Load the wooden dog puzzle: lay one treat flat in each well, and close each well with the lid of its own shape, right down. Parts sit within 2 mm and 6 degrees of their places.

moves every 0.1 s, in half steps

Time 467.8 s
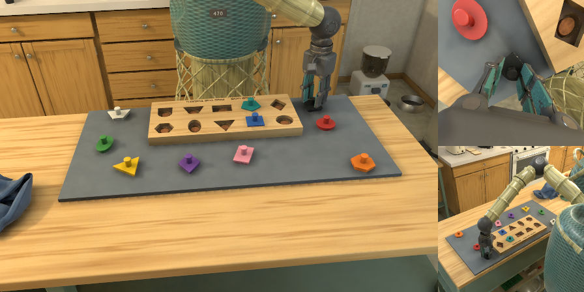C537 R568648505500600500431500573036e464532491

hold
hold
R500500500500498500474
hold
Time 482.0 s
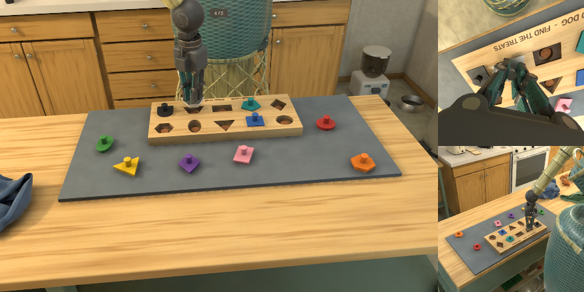C537 R476637495499600500584501446014e413482526

hold
hold
hold
R499502498
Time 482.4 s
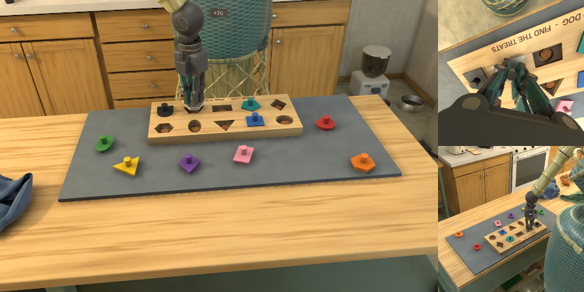C537 R476638495500600500584500446014e413483525

R495506496
R495508496
R499508498
R502508499
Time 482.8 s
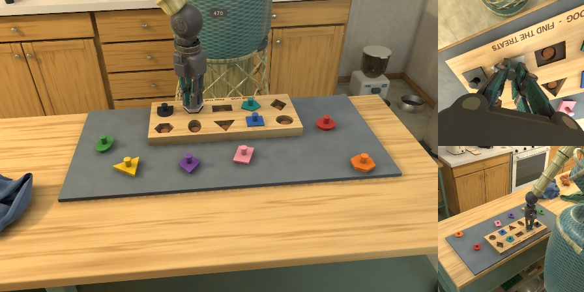C537 R475640494500600500584500446014e414484524

R503510501
R501510502
R500510500
R500508500
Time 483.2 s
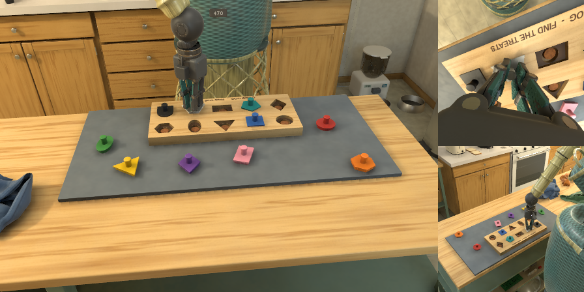C537 R476642494500600500584500446014e415484523

R500510500
hold
R500500500
hold
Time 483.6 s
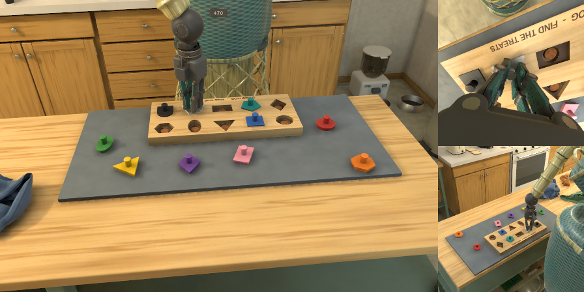C537 R476642494500600500584500446014e416484523

hold
hold
hold
hold
R501500502500500500521
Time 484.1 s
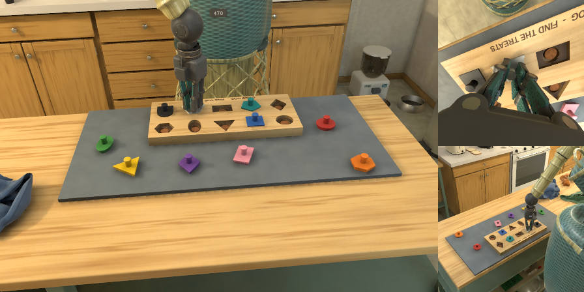C537 R476643494500600500584500446014e416484523

hold
hold
hold
hold
hold
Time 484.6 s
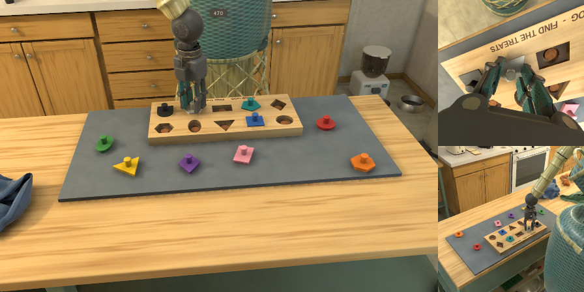C537 R476643495500600500584500446036e416484523

R499478498
R496454498
R487424494498496501500e440476548
R474406483498494501514e415478560
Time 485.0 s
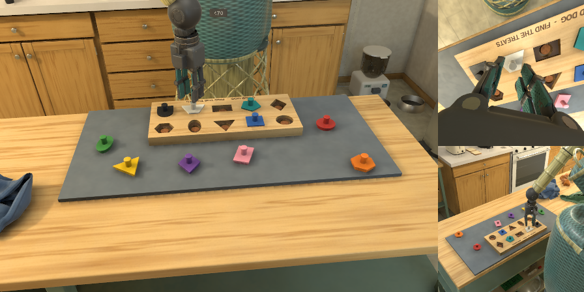C537 R474630493500600499585500447036e409481529

R451412469500494500500e402492559
R432432457502492499500e402508550
R416460445501492502500e408522534
R407488439501494502500
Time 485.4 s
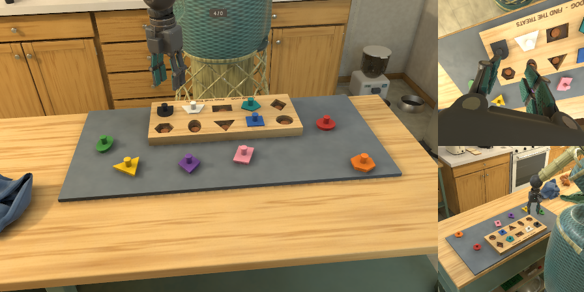C537 R458618484500600500588500452050e388482540

R404510437500494500500
R405524438500492500500e438544498
R408536441499492503500e445548491
R408544441499492503500e453550488
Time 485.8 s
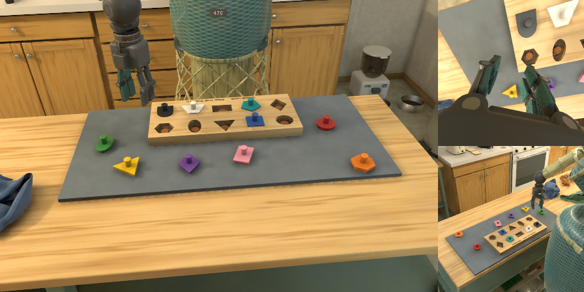C537 R438623471500600500590500457050e374491540

R410550444499492503500e457550486
R413552445498494501500e460550484
R416556445498494501500e465552481
R418558449500494500500e470554481
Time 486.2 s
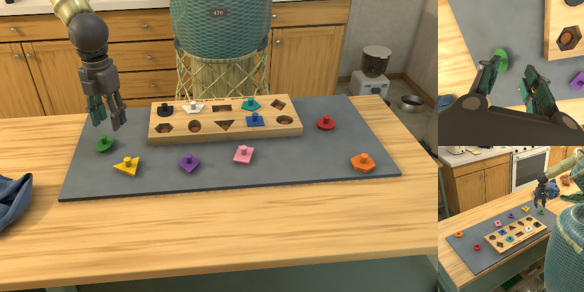C537 R420635459500600500592500462050e365503537

R436548459498494501500e479542485
R457534472498496501500e488528488
R481516488e496514493
Re501504497
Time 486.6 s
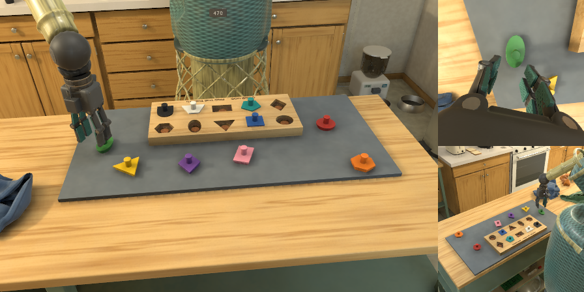C537 R412641454500600500593500464050e361510535

hold
hold
R510518524500500500486
R519536547
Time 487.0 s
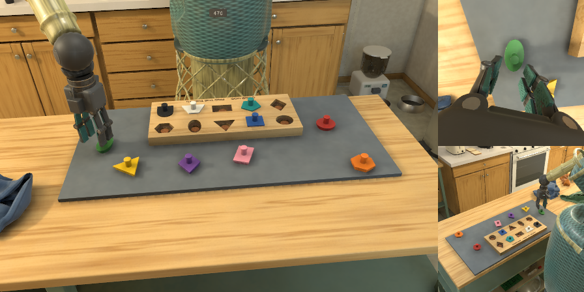C537 R413644458500600500593500464037e362509535

R517534541e504500495
R509522518e501506495
R501512506e500506496
Re499502498
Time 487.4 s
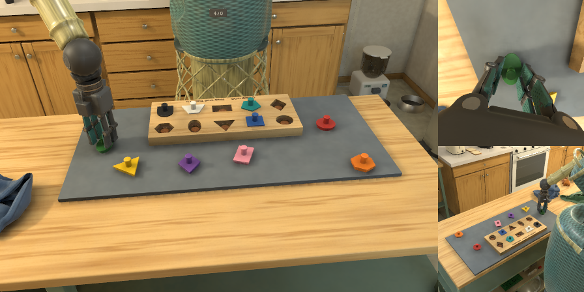C537 R415648462500600500593500464036e362510534

hold
R503500501500500500474
hold
hold
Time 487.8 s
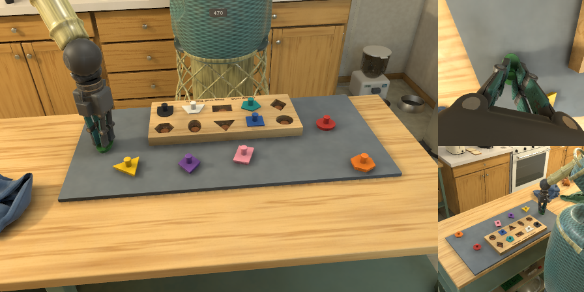C537 R415648462500600500593500464015e362510533

R500498500
hold
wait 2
R508484502
R521466504498498501500
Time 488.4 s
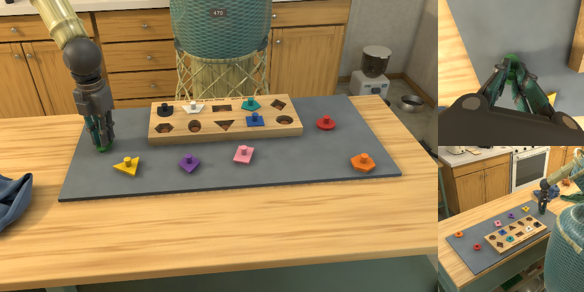C537 R415647462500600500593500464014e362509534

R553454510499496503500e521472504
R583450518501492502500
R601460521502492499500
R606472521502492499500e557470475
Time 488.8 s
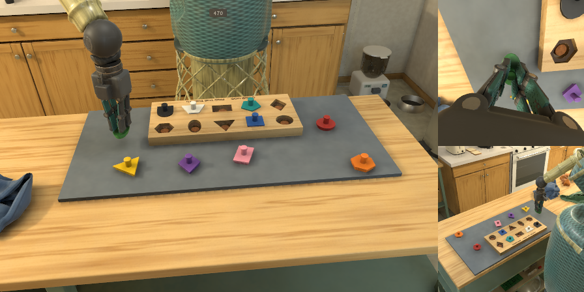C537 R431637465499600500595500468014e370502533

R607482520500490500500e561478470
R610486520499490498500e565482468
R611492522501492497500e568484466
R611498522502492499500e573486463
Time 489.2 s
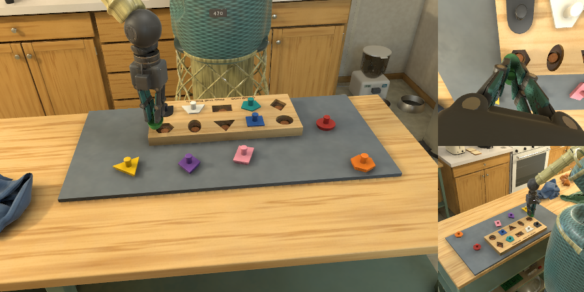C537 R454634469499600500597500474014e385497526

R608506521500490500500e576492459
R603512520499492498500e575498462
R578518516501494497500e559502469
R547522512e538508477
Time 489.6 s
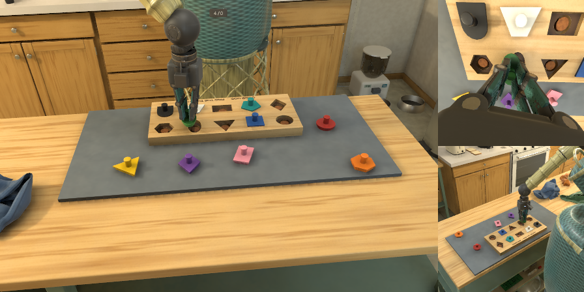C537 R475637473499600500598501480014e401496518

R519514505499498498500e515506486
Re502502496
R500498500500500500500
hold
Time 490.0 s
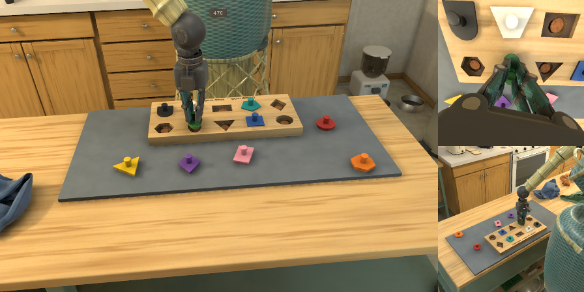C537 R477639474500600500598500481014e403496516

R500500500
hold
hold
R499500498
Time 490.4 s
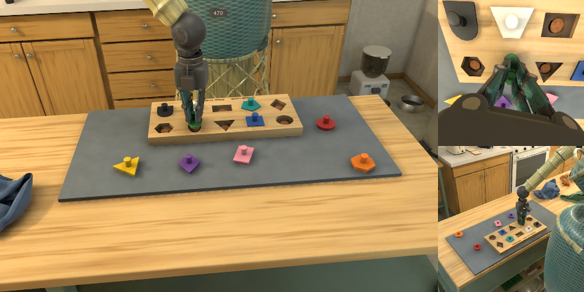C537 R477639474500600500598500481014e403496516

R500504496
R499508494
R498510497
R500508500
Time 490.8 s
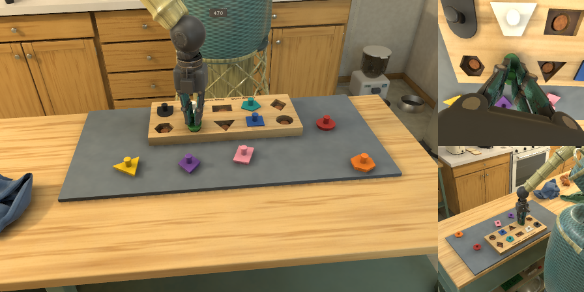C537 R477640473500600500598500481014e404497515

R501508502
R501510502
R500510500
R500508500
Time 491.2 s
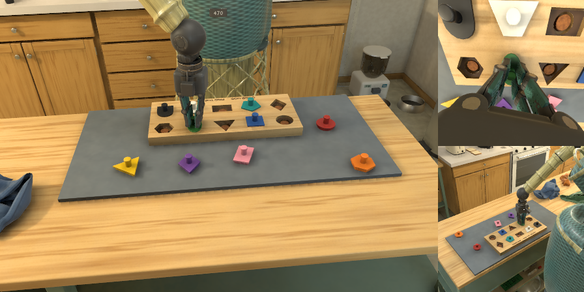C537 R477642473500600500598500481014e405498514

R502508499
R503508501
R500500500
hold
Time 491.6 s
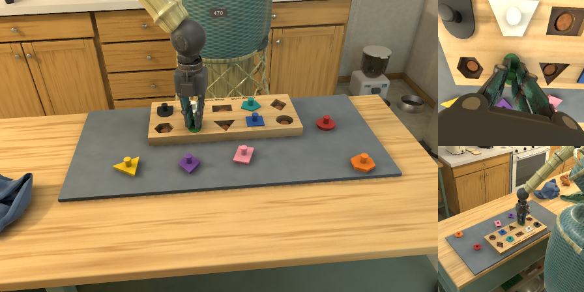C537 R477643473500600500598500481014e405498514

hold
hold
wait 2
R503500501500500500522
hold
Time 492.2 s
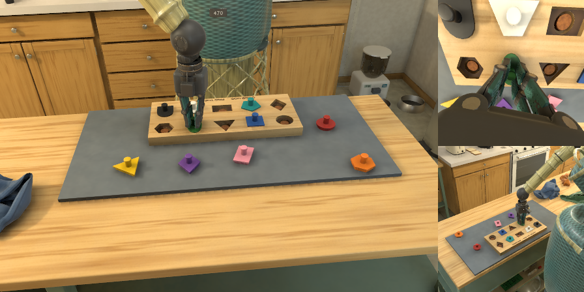C537 R477643473500600500598500481018e405498514

hold
hold
hold
hold
R500480500
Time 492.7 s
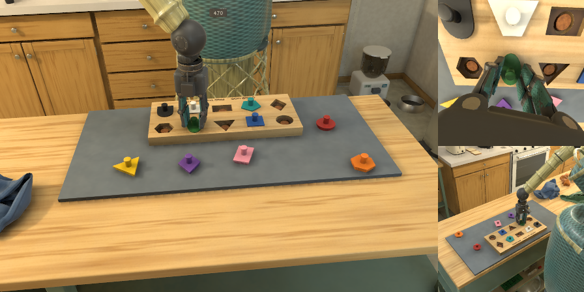C537 R477643473500600500598500481036e405498514

R499458498
R500434488e473478528
R501426474500498500514e469486526
R498460438500486500500e477516497
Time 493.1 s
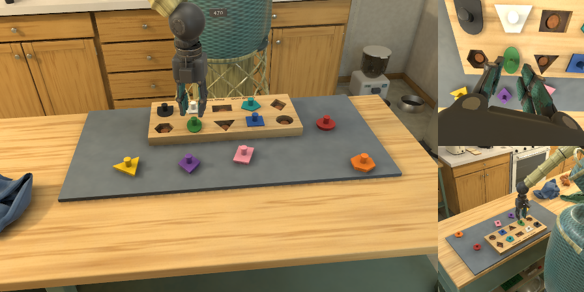C537 R477630470500600499598500481040e401494519

R497506406500474500500e489552462
R499534389501468502500e499572444
R499538389500466500500e505576443
R499538393500464500500e508576446
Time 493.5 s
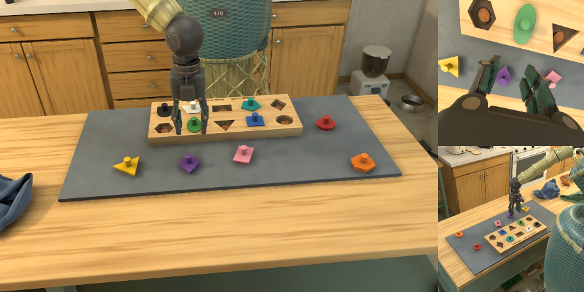C537 R477633452500600500600500500050e399507510

R499538398497466499500e513572452
R500534418497474499500e513558464
R499524444498484501500e509540476
R499510475e506518487
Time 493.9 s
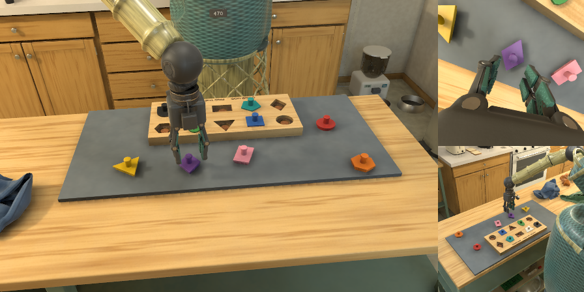C537 R476640431500600501598500522050e402520502

Re503502498
hold
hold
R496520524500500500486
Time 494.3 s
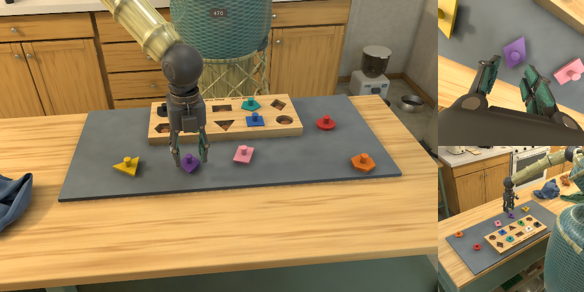C537 R476641431500600500597500523050e402520501

R491536547
R491534540
R497522518
R499514505
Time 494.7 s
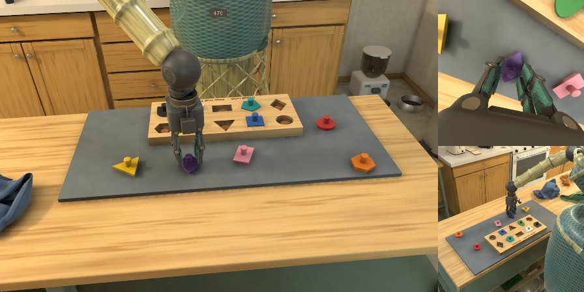C537 R475647438500600500597500523036e401520502

hold
hold
R501498502500500500474
hold
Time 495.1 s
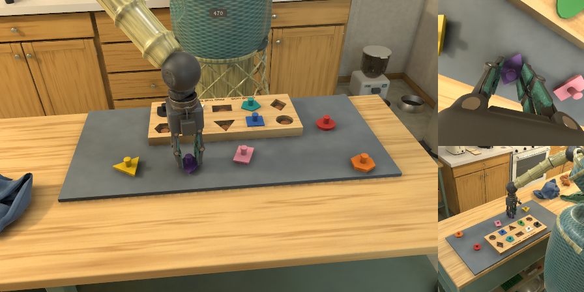C537 R474648438500600500597500523034e401520502

hold
hold
hold
hold
R509474507e491490508
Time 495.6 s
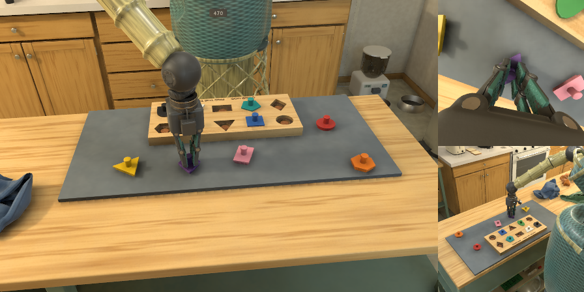C537 R474648438500600500597500523014e401520502

R516448516e493472516
R538434536e508454521
R562436556
R574448570
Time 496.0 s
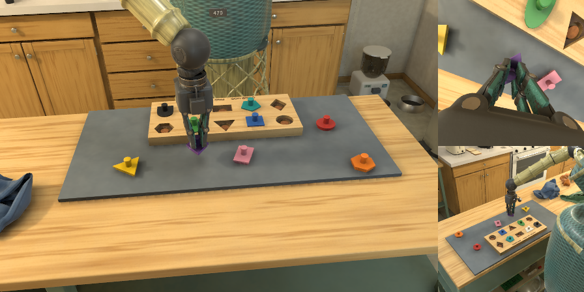C537 R482636445500600499597500523014e403512506

R579460574e540456513
R581472577e545464508
R581480577e551466507
R582488579e557470505
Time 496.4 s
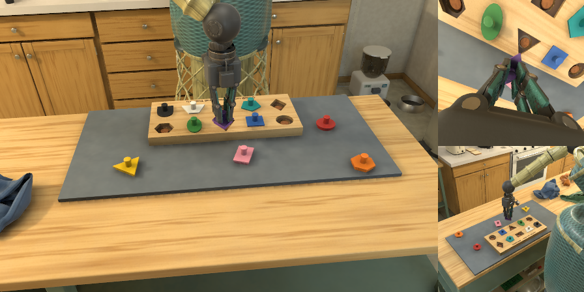C537 R499629461499600499597501523014e413502508

R585492580e561472505
R582498579e566476505
R584500578501502497500e570478504
R584506578e575482504
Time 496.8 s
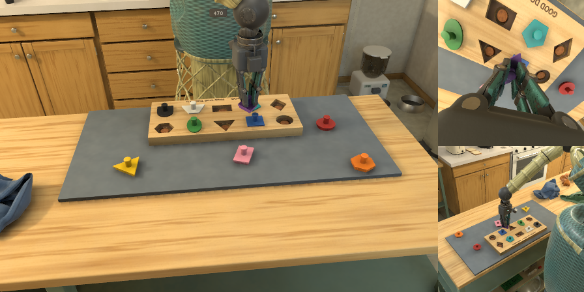C537 R517628478500600499598500522014e428496510

R584512578e581486503
R582522579e587494501
R576530573e589500500
R557540557e577508496
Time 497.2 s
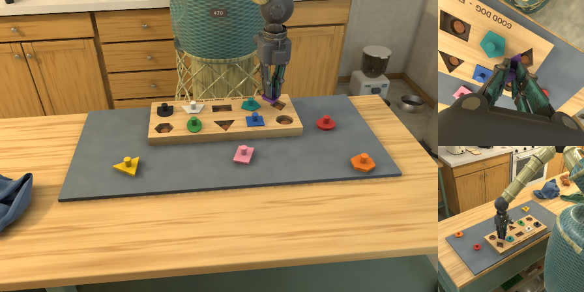C537 R535633495500600500598500522014e447494510

R538540536e557514494
R517528517e529512494
hold
R497500499500500500500
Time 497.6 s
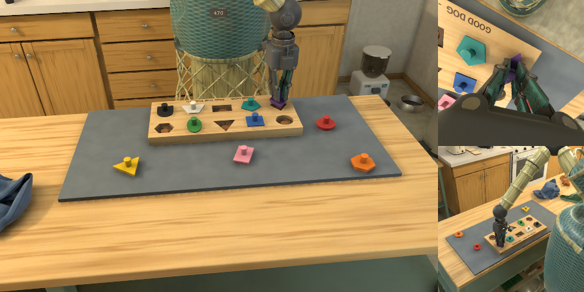C537 R540639500500600500598500522014e455496509

hold
hold
hold
R502500499
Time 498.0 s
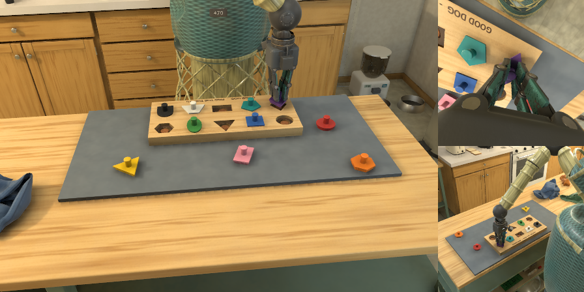C537 R540639500500600500598500522014e455496509

R502502496
R501506495
R500508496
R500510500
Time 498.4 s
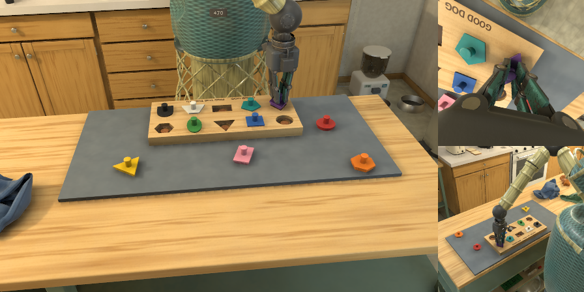C537 R540640499500600500598500522014e456497509

R500510500
R500510500
R500508500
R501508502
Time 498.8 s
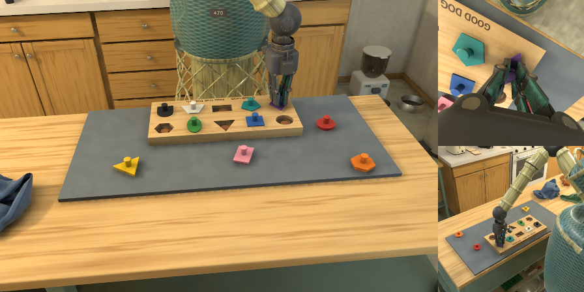C537 R540642499500600500598500522014e457498508

R501510502
R500508500
R500500500
hold
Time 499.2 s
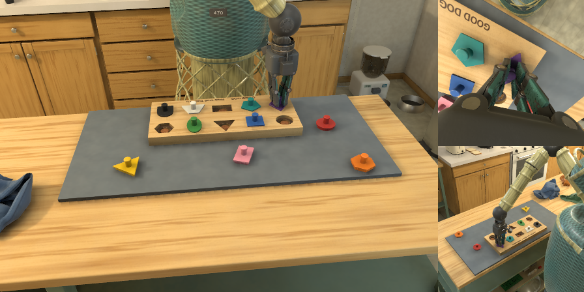C537 R540643499500600500598500522014e458498508

hold
hold
hold
hold
R500500500500500500522
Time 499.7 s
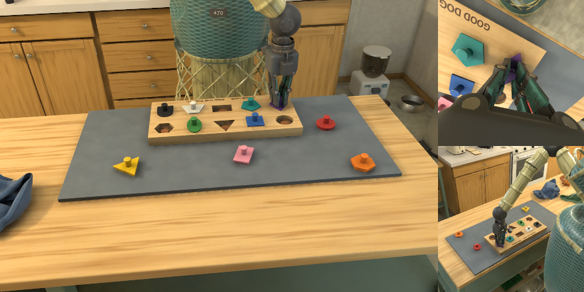C537 R540643499500600500598500522014e458498508

hold
hold
hold
hold
hold
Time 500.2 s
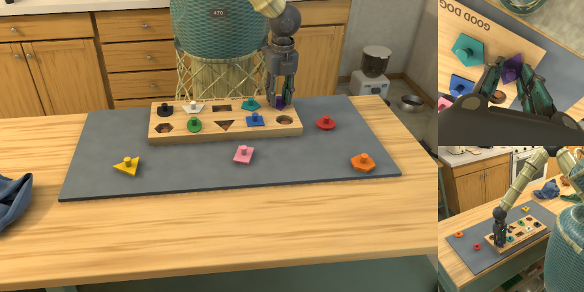C537 R540643499500600500598500522036e458498508

R502474499
R507446496
R518420487e469476514
R533414473500500500514e475486508
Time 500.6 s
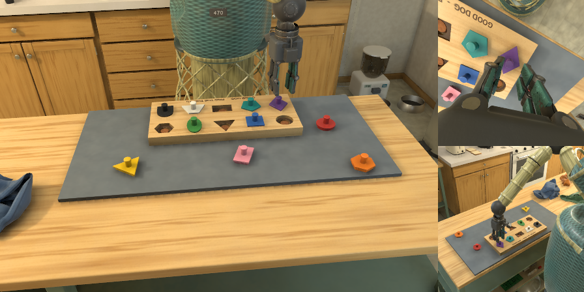C537 R543630497500600499598500522036e454494511

R557438452e506508494
R577478438e540534478
R584516431e563554469
R583542432500498500500e573566466
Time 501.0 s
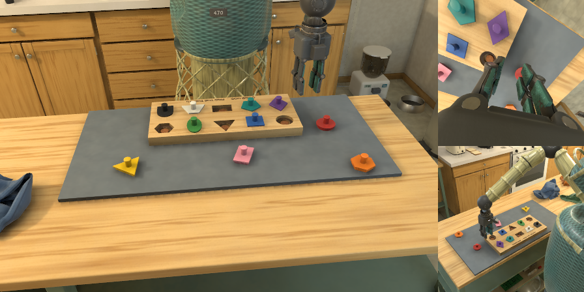C537 R558627484500600500598500522040e460500507

R577558438e574574467
R571564443e571576471
R558558453e557564478
R542544465e542548484
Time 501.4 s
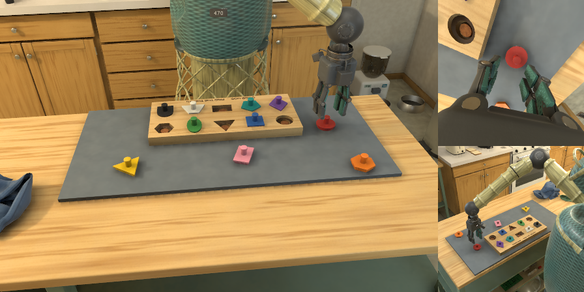C537 R572639472500600501597500523050e474515501

R522524482
hold
hold
hold
